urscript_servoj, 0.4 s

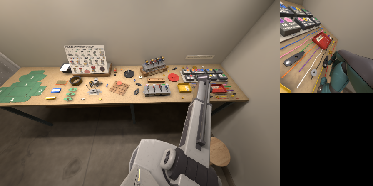R joints 10 83 190 -35 -68 68, 749 -212 920, -4 0 -100, 35 -94 -1, 23, tips 16 19 106, 16 77 105, 7 36 87, -9 31 78, -18 32 70. Torso joints 709. Base. Camera 22 195 1678, 54 20 -82, 34 -94 0
servoj([0.1719, 1.4401, 0.190, -0.6030, -1.1855, 1.1950])
rq_move(192)
set_thumb([0.016, 0.019, 0.106])
set_index([0.016, 0.077, 0.105])
set_middle([0.007, 0.036, 0.087])
set_ring([-0.009, 0.031, 0.078])
set_little([-0.018, 0.032, 0.070])
set_torso([0.709])
set_base([0.000, 0.000, 0.0000])

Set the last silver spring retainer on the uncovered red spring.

servoj([0.1816, 1.3603, 0.189, -0.5968, -1.0450, 1.1765])
rq_move(193)
set_thumb([0.016, 0.018, 0.106])
set_ring([-0.009, 0.031, 0.077])
set_little([-0.018, 0.032, 0.071])
set_base([0.000, 0.000, 0.0001])
